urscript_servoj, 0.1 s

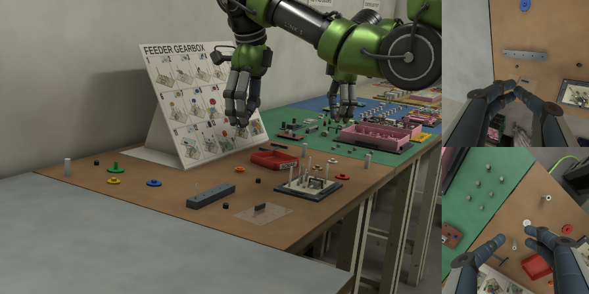R joints 3 -16 115 -27 -69 -135, 403 -287 118, -1 0 -100, -71 71 0, 31, tips 0 -25 146, 12 23 147, -12 23 146. L joints -4 0 109 26 -111 103, 429 190 167, -8 28 -96, -5 -96 -28, 0, tips 0 6 146, 12 -8 147, -12 -5 147. Torso joints 739. Base. Camera -87 1169 391, 48 -84 -25, -86 -51 9
servoj([0.0573, -0.2867, 2.0010, -0.4780, -1.2025, -2.3607]) # right
rq_move(193) # right
set_thumb([0.000, -0.025, 0.146]) # right
set_index([0.012, 0.023, 0.147]) # right
set_middle([-0.012, 0.023, 0.146]) # right
servoj([-0.0686, -0.0065, 1.9076, 0.4517, -1.9397, 1.7915]) # left
rq_move(255) # left
set_thumb([0.000, 0.006, 0.146]) # left
set_index([0.012, -0.008, 0.147]) # left
set_middle([-0.012, -0.005, 0.147]) # left
set_torso([0.739])
set_base([0.000, 0.000, 0.0000])

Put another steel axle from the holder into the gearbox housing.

servoj([0.0575, -0.2853, 1.9995, -0.4776, -1.2025, -2.3609]) # right
rq_move(192) # right
servoj([-0.2364, -0.0110, 1.9230, 0.4744, -1.9371, 1.9073]) # left
set_thumb([0.000, 0.004, 0.145]) # left
set_index([0.012, -0.007, 0.146]) # left
